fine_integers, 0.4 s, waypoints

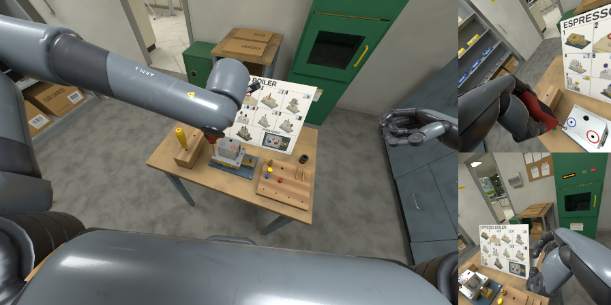R 428 -368 1126, 11 76 -64, 99 -14 -1, 7, tips 17 29 108, 25 63 109, 6 44 74, -13 41 67. L 463 100 1071, -1 0 -100, -66 -75 1, 35, tips 16 -19 123, 26 -71 125, 6 -71 124, -13 -42 57. Base. Head 5 56. Camera 121 6 1433, 56 5 -83, 9 -100 0
42827,-36811,112552,-18393,-15872,-8556,730,1744,2942,10795,2539,6287,10934,560,4358,7435,-1313,4053,6666,46308,10036,107087,29340,-11114,-134,3513,1629,-1908,12349,2567,-7053,12450,560,-7089,12433,-1348,-4205,5675,0,0,0,928,9774

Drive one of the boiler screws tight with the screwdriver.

42790,-36805,112569,-18392,-15875,-8560,716,1719,2912,10792,2554,6290,10931,560,4363,7401,-1316,4057,6689,46266,10014,106786,29338,-11114,-132,2021,2427,-6509,10348,2367,-4442,11536,560,-4667,11403,-1348,-4302,5676,-2,0,0,933,9769
